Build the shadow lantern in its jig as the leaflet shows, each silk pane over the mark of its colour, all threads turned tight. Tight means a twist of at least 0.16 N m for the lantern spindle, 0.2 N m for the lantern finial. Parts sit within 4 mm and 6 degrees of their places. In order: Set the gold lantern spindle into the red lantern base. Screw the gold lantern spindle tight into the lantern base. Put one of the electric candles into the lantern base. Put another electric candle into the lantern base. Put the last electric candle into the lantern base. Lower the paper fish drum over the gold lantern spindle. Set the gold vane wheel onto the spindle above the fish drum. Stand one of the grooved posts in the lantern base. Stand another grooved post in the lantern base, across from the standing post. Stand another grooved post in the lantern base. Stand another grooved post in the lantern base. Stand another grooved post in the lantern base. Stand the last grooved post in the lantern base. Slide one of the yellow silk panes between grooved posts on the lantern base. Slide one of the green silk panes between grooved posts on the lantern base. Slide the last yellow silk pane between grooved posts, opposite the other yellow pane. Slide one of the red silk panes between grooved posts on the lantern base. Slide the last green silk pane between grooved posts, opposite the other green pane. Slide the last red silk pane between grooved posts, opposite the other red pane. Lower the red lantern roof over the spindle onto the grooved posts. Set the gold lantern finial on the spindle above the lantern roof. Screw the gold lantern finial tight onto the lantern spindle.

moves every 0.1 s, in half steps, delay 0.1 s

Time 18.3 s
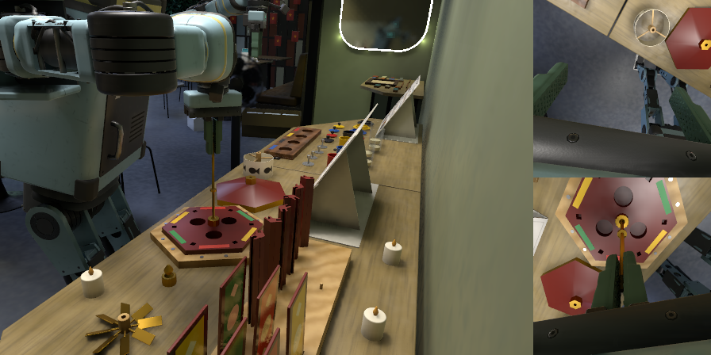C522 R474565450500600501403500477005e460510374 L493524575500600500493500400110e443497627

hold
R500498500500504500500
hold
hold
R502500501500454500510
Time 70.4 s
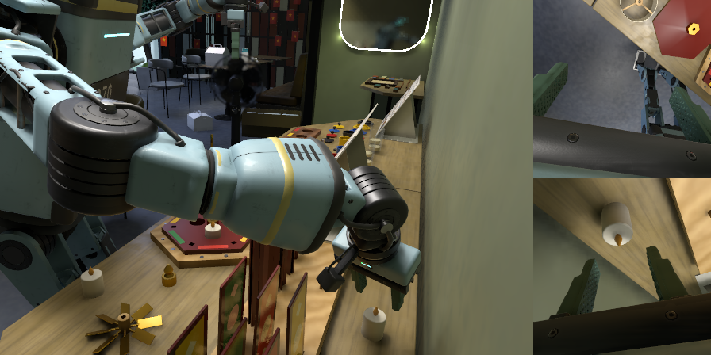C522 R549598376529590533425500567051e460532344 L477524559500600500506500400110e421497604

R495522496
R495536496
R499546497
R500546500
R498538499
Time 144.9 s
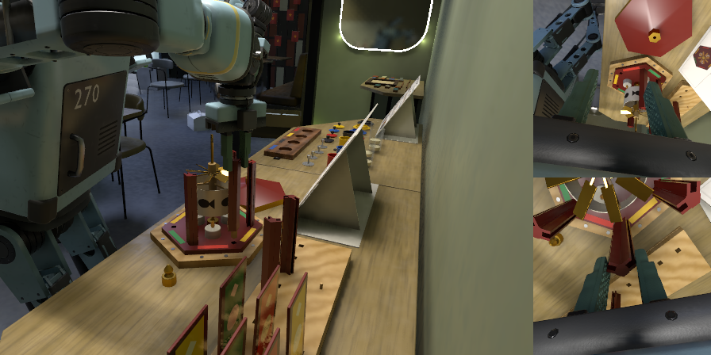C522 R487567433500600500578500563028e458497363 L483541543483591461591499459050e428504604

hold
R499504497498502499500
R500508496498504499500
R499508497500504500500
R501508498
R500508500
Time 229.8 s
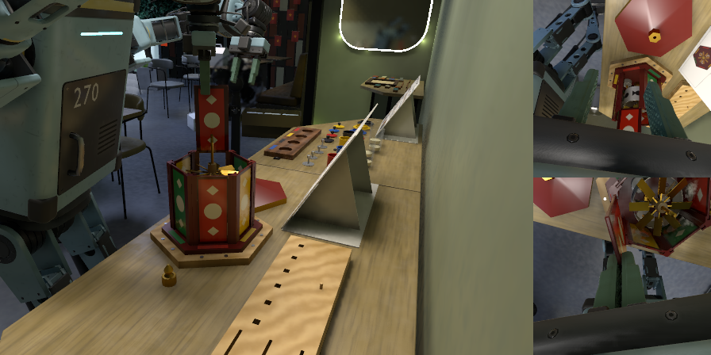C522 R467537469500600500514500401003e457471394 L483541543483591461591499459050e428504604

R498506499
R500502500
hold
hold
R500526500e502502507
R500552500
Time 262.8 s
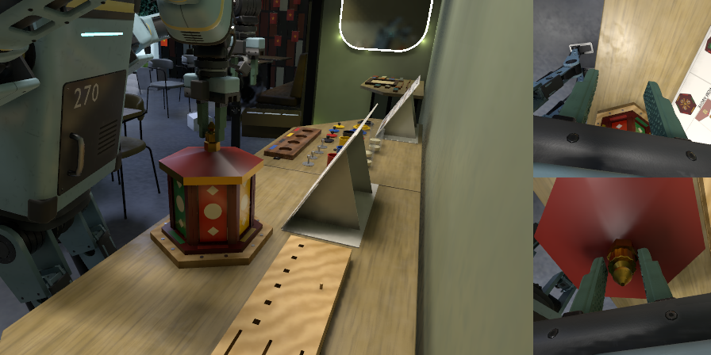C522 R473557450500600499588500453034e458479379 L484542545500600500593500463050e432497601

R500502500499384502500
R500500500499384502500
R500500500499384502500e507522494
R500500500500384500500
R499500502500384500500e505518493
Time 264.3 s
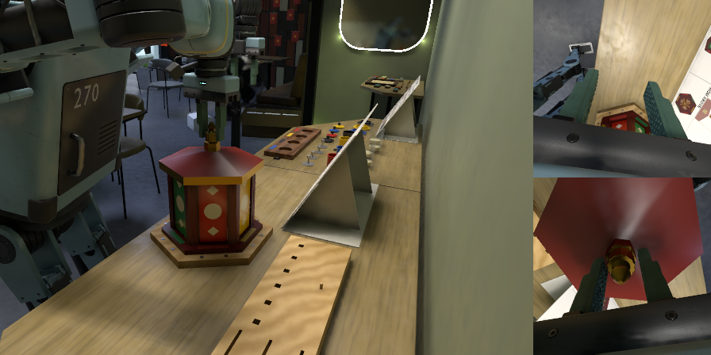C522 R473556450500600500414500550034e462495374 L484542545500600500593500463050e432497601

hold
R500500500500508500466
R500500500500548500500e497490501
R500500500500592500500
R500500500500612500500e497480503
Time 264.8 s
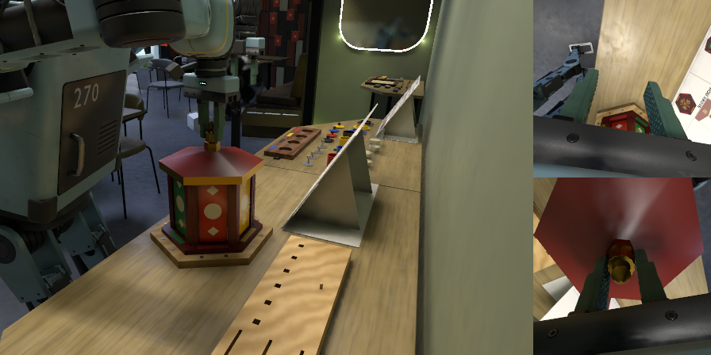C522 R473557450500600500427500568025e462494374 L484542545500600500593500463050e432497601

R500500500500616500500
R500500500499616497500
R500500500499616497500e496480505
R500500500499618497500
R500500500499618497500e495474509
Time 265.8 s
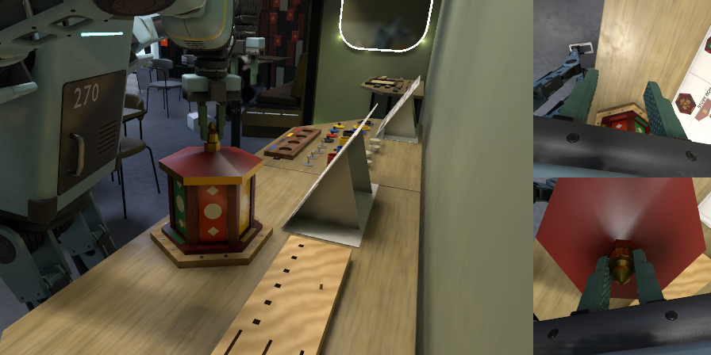C522 R473557450500600501597500523024e459483377 L484542545500600500593500463050e432497601

R500500500496616499500
R500500500498618499500e491472512
R501500498499618497500
R501500498499616497500e489468513
R503500499498616499500
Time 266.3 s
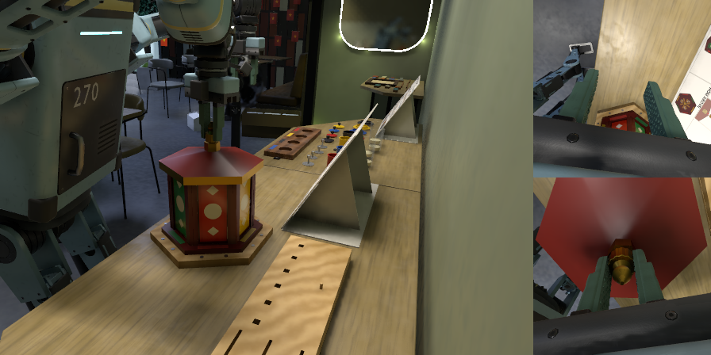C522 R473557450499600501566501425024e457476379 L484542545500600500593500463050e432497601

R503500499498616499500e488466521
R501500498497618497500
R501500498497618497500
R503500497496618499500e485464524
R503500497498616499500
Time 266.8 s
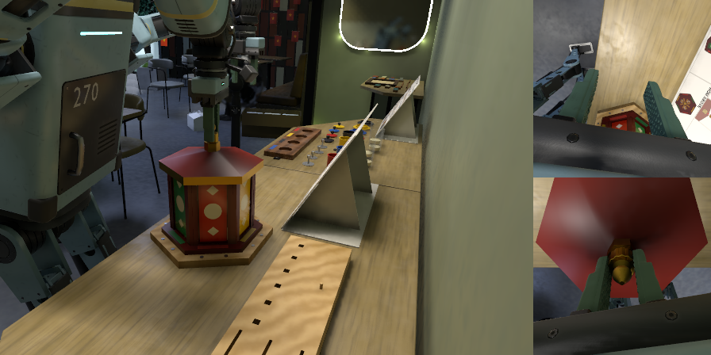C522 R472557450499600501475501403024e454470382 L484542545500600500593500463050e432497601

R501498496496616499500e479458533
R503498497496618499500
R504498495496610499500
R502498494496568499500
R502498494496524499500
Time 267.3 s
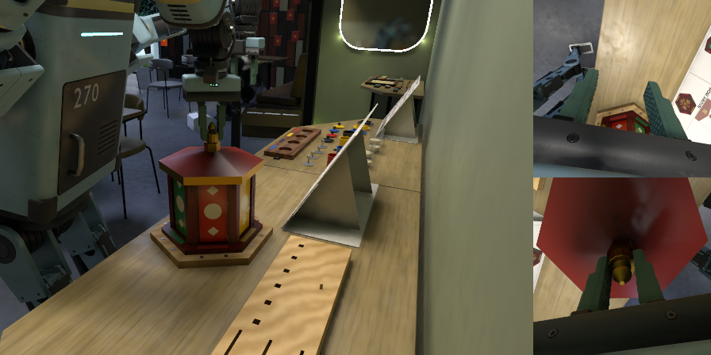C522 R473557451499600501403500474024e449460390 L484542546500600500593500463050e432497601

R501498496498504499500
hold
R501500498500500500500
hold
hold
R501500498
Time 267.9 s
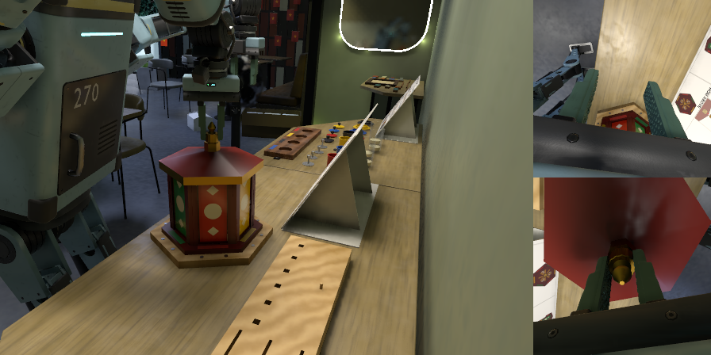C522 R472557451500600501401500486024e449459391 L484542545500600500593500463050e432497601

R501500498500494500510
R501500496498458499500
R501500496498412499500
R501500498499388502500e519532473
R500500500499384502500
R499500502500384500500
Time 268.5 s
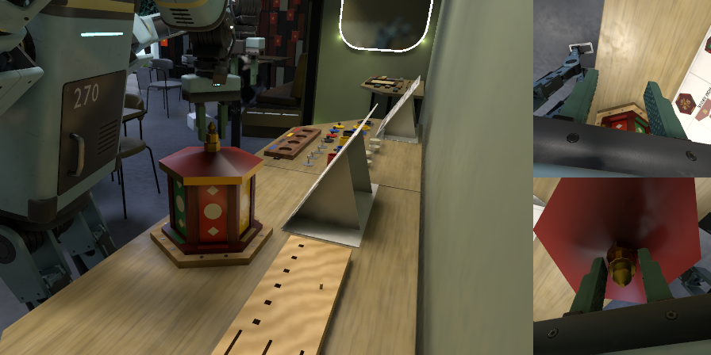C522 R473557450500600500429500430034e453466385 L484542545500600501593500463050e432497601

R499500502499382502500e517536477
R500500500499382502500
R499500502499382502500e513528483
R500502500501384503500
R499500502499384502500e512530485
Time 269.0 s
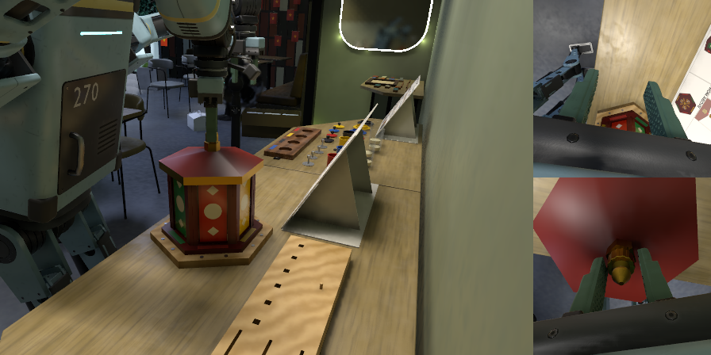C522 R473557450499600500529500404034e457475380 L484542545500600501593500463050e432497601

R500498500500382500500
R500500500500382500500e508526490
R500502500501384503500
R499500502499382502500e508524495
R499502502499382502500
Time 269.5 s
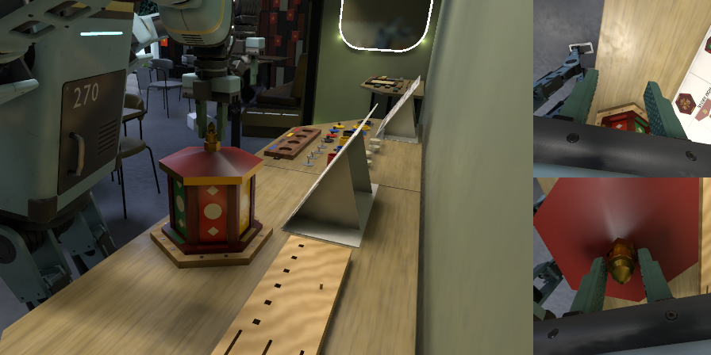C522 R473557450500600500598500480034e459483377 L484542545500600500593500463050e432497601

R500500500500382500500e507520494
R500500500502384501500
R500500500499384502500e504518495
R500500500499382502500
R499500502500382500500e503516497
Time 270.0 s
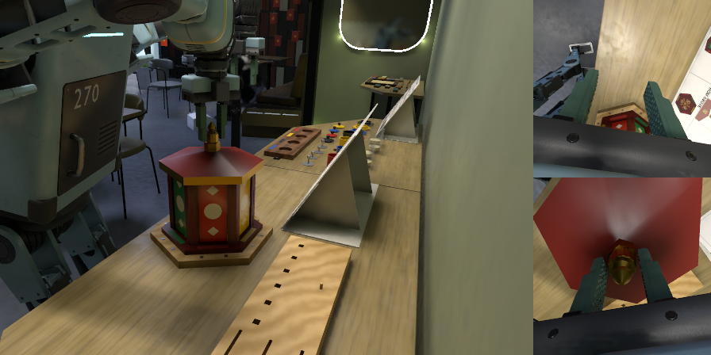C522 R473556450500600499563500578034e461489376 L484541545500600500593500463050e432497601

R500504500499384502500
R500498500499384502500
R500498500501384503500e503516497
R499500502502382501500
R499500502502384501500e503514497
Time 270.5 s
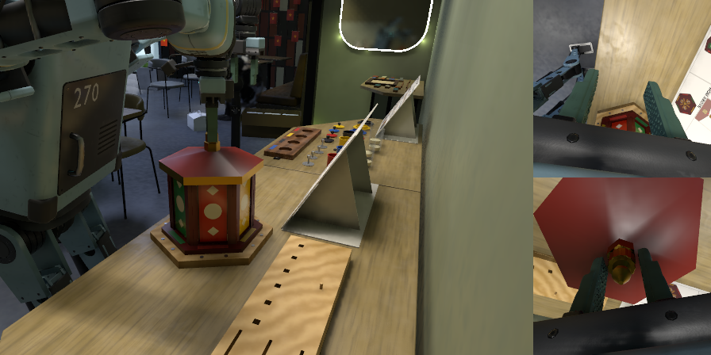C522 R473557450500600500470500596034e462493375 L484542545500600500593500463050e432497601

R500500500500386500500
R500500500500422500500
R500500500500468500500
R500500500500494500500
hold
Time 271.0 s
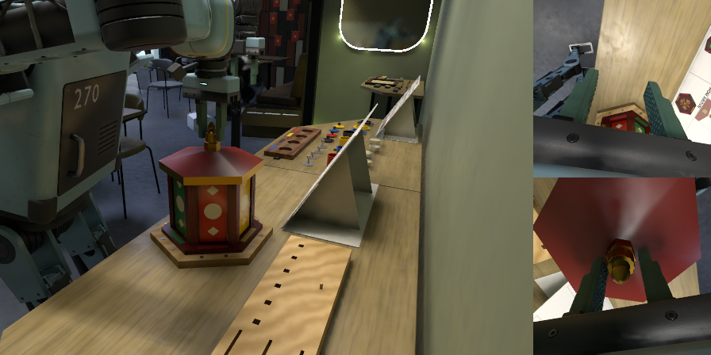C522 R473557450500600500412500547034e463496374 L484542545500600500593500463050e432497601

R500500500500504500466
R500500500500540500500e497490501
R500500500500584500500
R500500500500610500500e497482503
R500502500500616500500
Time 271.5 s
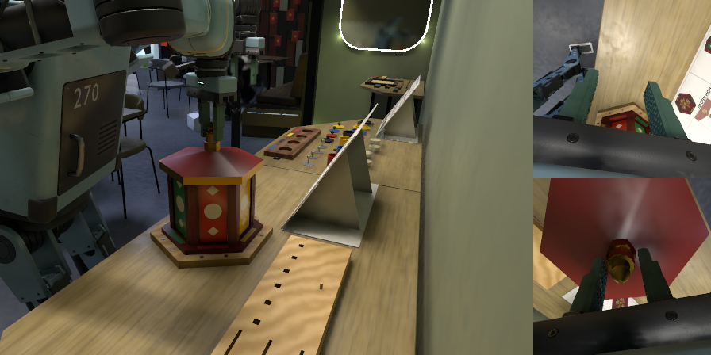C522 R473557450500600500446500584034e462494374 L484542545500600500593500463050e432497601

R500500500499616497500
R498500499499618497500e496480505
R498500499498618499500
R498500499500616500500e495476509
R498500499498616499500
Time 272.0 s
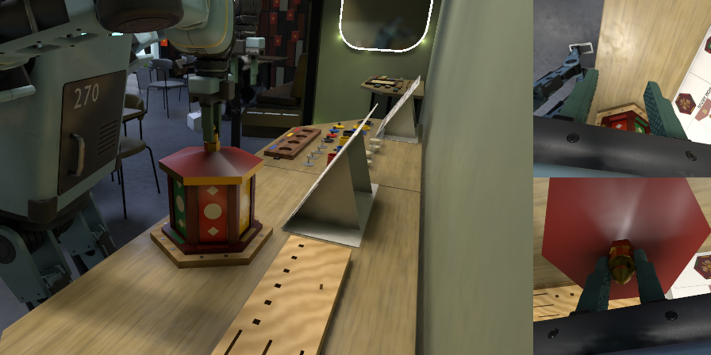C522 R473557450500600500549500587026e461489375 L484542545500600500593500463050e432497601

R500500500498618499500
R500500500498618499500e495478507
R500500500498616499500
R500500500499616497500e493474508
R500500500499618497500
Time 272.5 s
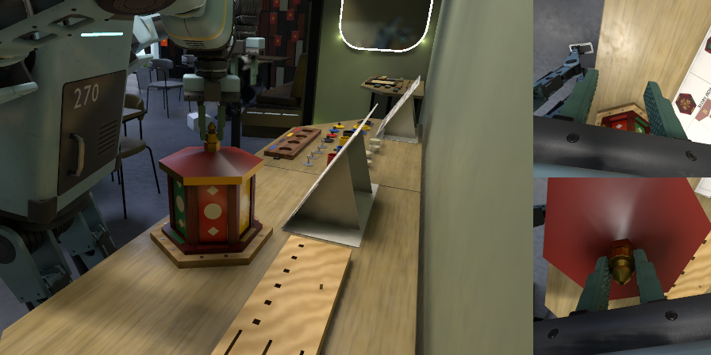C522 R473557450500600500600500497026e460483377 L484542545500600500593500463050e432497601

R500500500501618498500e491472512
R502500501501616498500
R502500501499616497500e489468511
R503500499499616497500
R503500499499616497500e489470513
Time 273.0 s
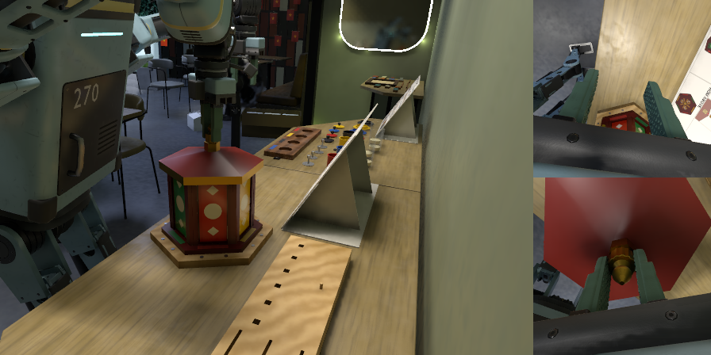C522 R473557450499600500554501416026e458478379 L484542545500600501593500463050e432497601

R503500499499618497500
R503500499499618497500e485464518
R503500497497616497500
R503500497497616497500e483462523
R503500497498616499500e479458526
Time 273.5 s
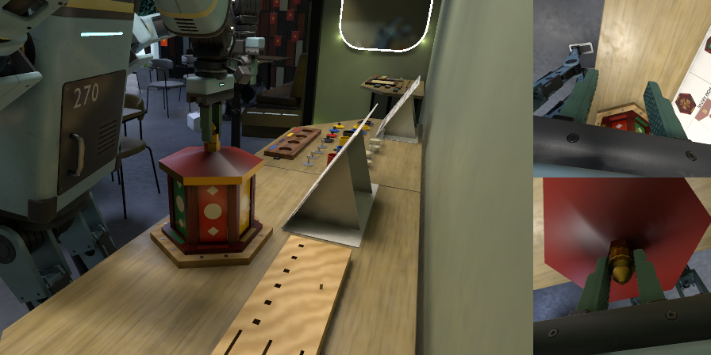C522 R472557451500600501441501419026e454468384 L484542545500600500593500463050e432497601

R503498497498618499500
R504498495498614499500
R502498494496578499500
R502498494496532499500
hold
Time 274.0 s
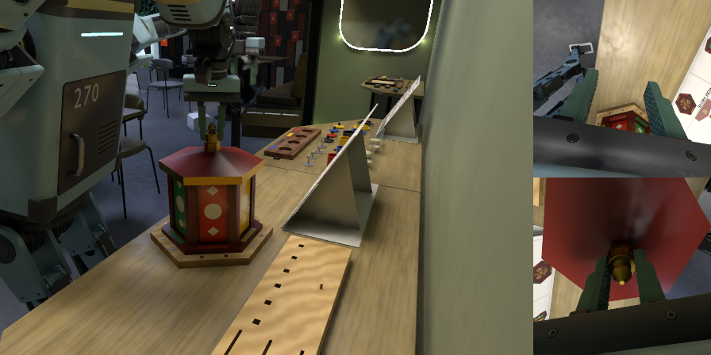C522 R472557451500600501401500484026e450461390 L484542546500600500593500463050e432497601

hold
R501500498500500500500
hold
R501500498
hold
R500500500500500500500
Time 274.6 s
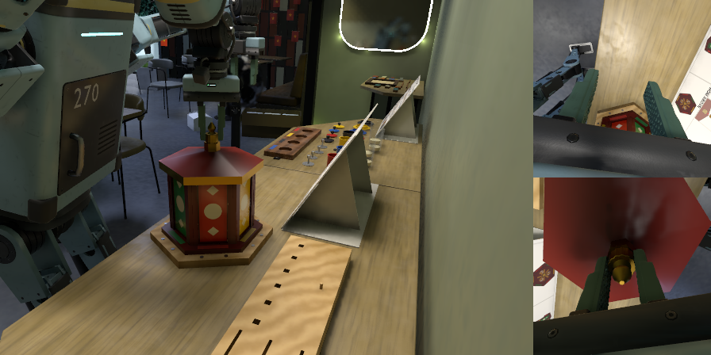C522 R472557451500600501401500485026e450461390 L484542545500600500593500463050e432497601

hold
hold
hold
R501500498498450499510
R501500496500400500508e517532472
R501500496499384502500
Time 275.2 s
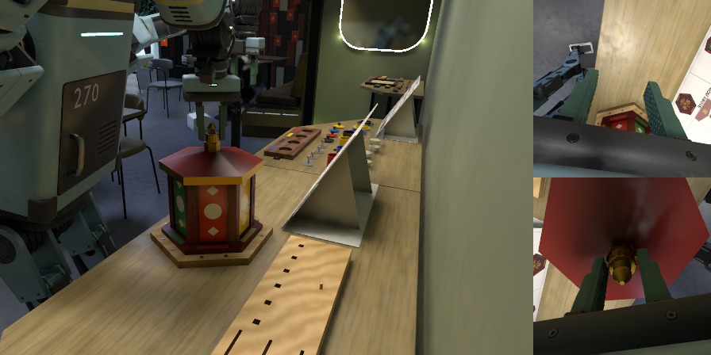C522 R473557450500600500412500452034e452464387 L484542545500600500593500463050e432497601

R501500498499382502500
R499500502499382502500e517534478
R499500502502382501500
R499500502502384501500e513530483
R500502500499384502500
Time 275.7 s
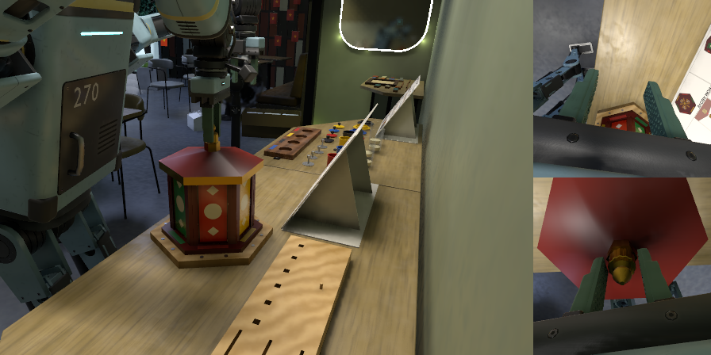C522 R473557450500600501502501400034e456473381 L484542545500600500593500463050e432497601

R500500500499382502500e512530490
R500498500500382500500
R499500502499384502500e510526491
R499502502499384502500
R499500502499382502500e507522492
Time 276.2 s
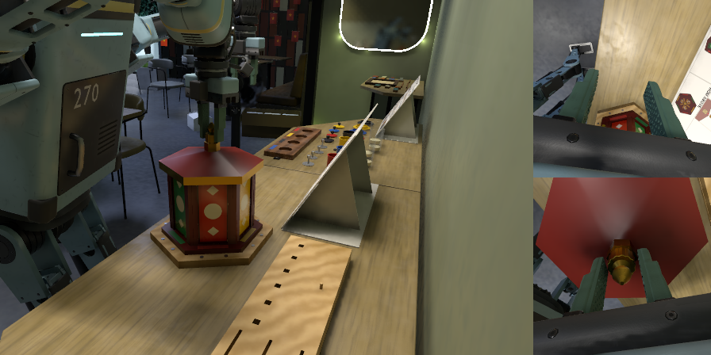C522 R473557450500600500589500455034e459481378 L484542545500600500593500463050e432497601

R500500500501382503500
R500500500502382501500e505522491
R500502500500384500500
R500500500500384500500
R500500500499382502500e504520495
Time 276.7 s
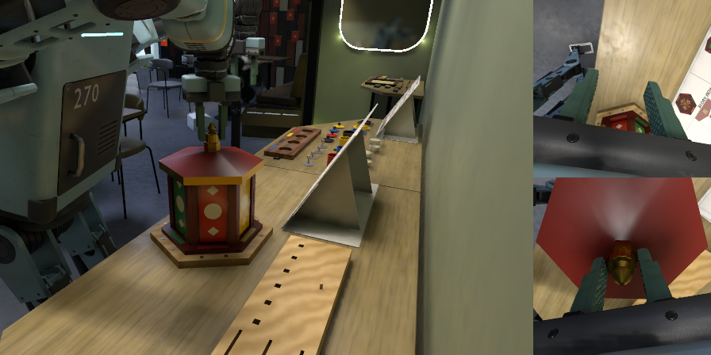C522 R473557450500600500581500558034e461488376 L484542545500600500593500463050e432497601

R500500500499382502500
R499500502500384500500e503516497
R499502502501382503500
R500500500501382503500e504516495
R500500500500382500500
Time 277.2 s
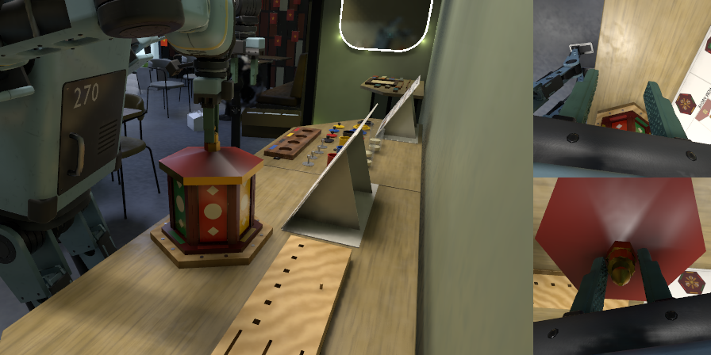C522 R473557450500600500485500599034e462493375 L484542545500600500593500463050e432497601

R500500500500384500500
R500498500500384500500e501514496
R500500500501390503500
R500500500499430502500
hold
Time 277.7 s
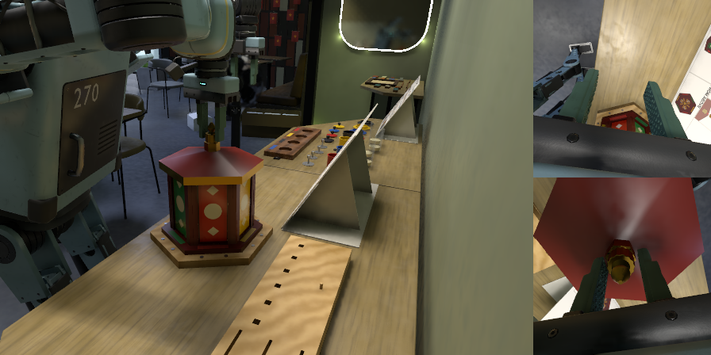C522 R473557450500600500413500549034e463496374 L484542545500600500593500463050e432497601

hold
hold
R500500500501548498466e498490499
R500500500501596498500
R498500499500616500500e496482500
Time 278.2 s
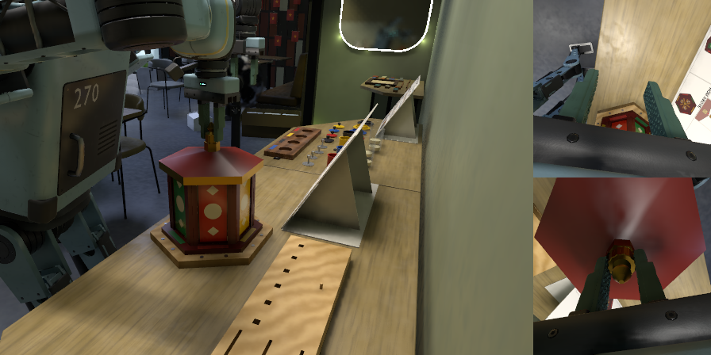C522 R473557450500600500431500572026e463496374 L484542545500600500593500463050e432497601

R498500499500618500500
R498500499501618498500e496480505
R497500501501618498500
R497500501498616499500e497480503
R497500501498618499500
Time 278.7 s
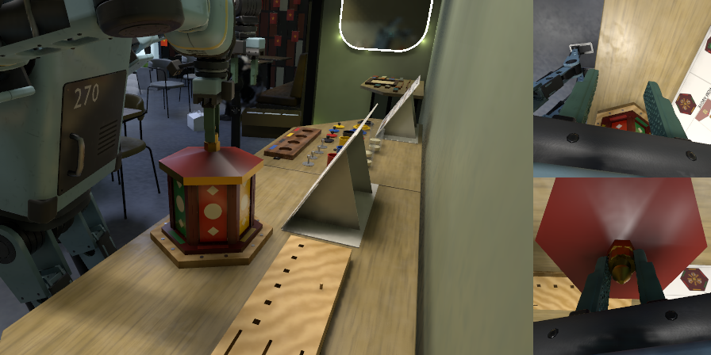C522 R473557450500600500522500598026e462492375 L484542545500600501593500463050e432497601

R497500501498618499500e495478507
R497500501500618500500
R499500502500616500500e495476509
R499500502500616500500
R499500502498618499500e495474509
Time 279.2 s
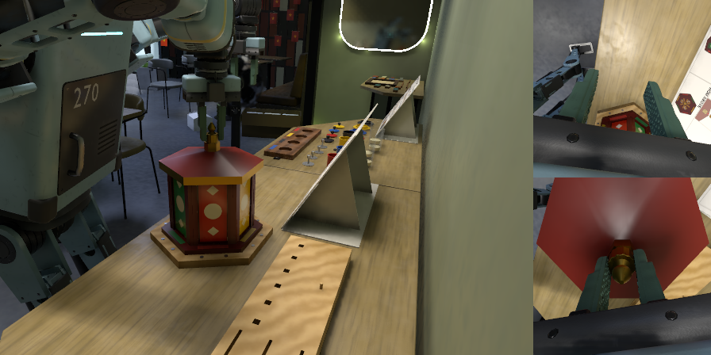C522 R473557450500600500599500516026e460485376 L484542545500600501593500463050e432497601

R499500502498618499500
R499500502501618498500e492474510
R502500501501618498500
R502500501501618498500e490472509
R502500501499618497500
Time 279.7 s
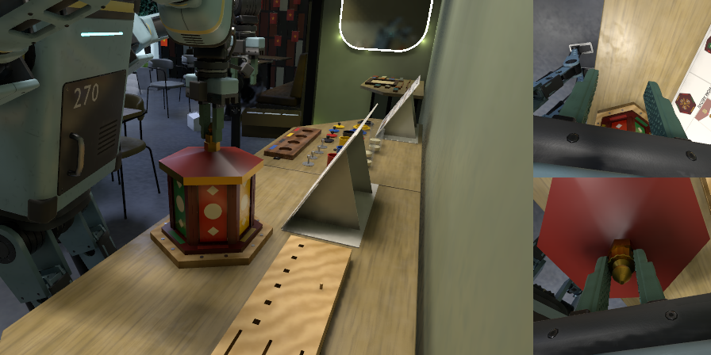C522 R473557450499600500568501426026e459480378 L484542545500600500593500463050e432497601

R502500501499618497500e488466515
R503500499499618497500
R501500498499618497500e486466520
R501500498498618499500
R503500499498618499500e484462526
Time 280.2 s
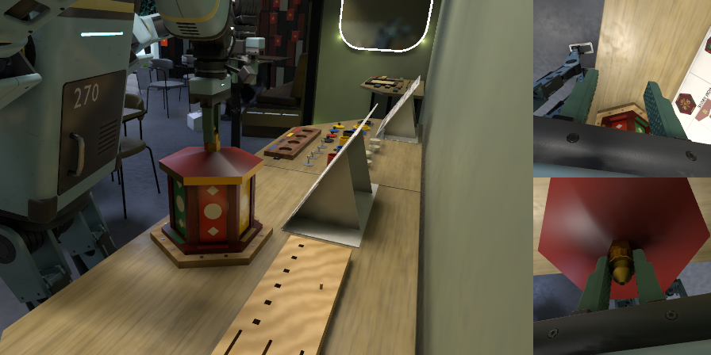C522 R473557450500600501456501410024e455470382 L484541545500600500593500463050e432497601

R501500496498614499500
R501500496498586499500
R501500496498556499500
R501500496498544499500
R501500496498542499500
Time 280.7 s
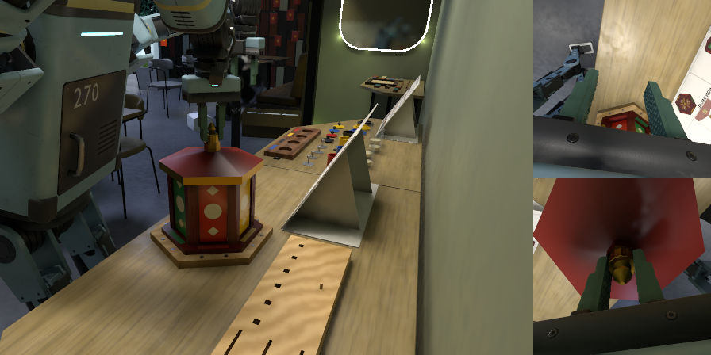C522 R473557450500600501408500460024e452464386 L484542545500600500593500463050e432497601

R503500497498542499500e492482516
R503500497498538499500
R500500500500490500500
hold
hold
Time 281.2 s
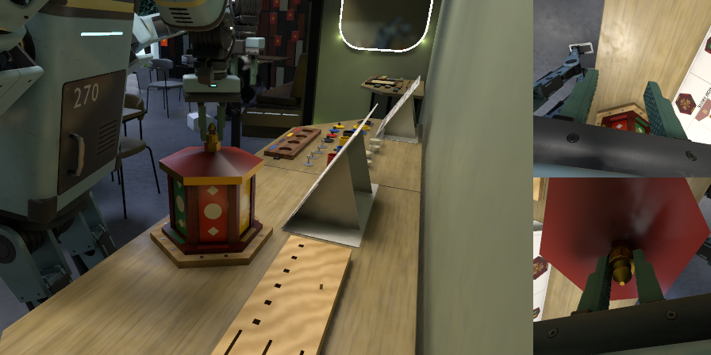C522 R473557451500600501404500472024e451463388 L484542545500600500593500463050e432497601

hold
hold
R501500498500504500500
R501500498500512500500
R501500498500512500500
hold
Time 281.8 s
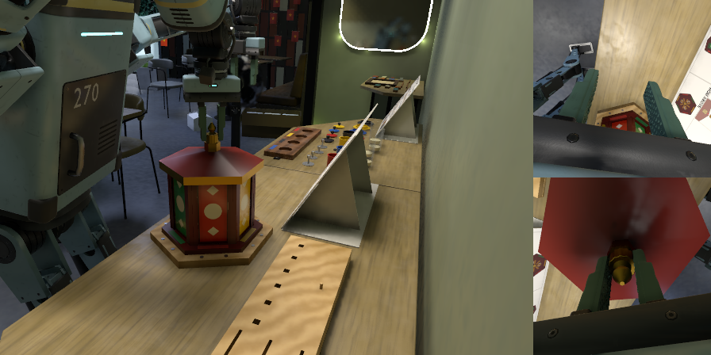C522 R473557451500600501403500475024e451463388 L484542545500600500593500463050e432497601

hold
R501500498500504500526
hold
hold
hold
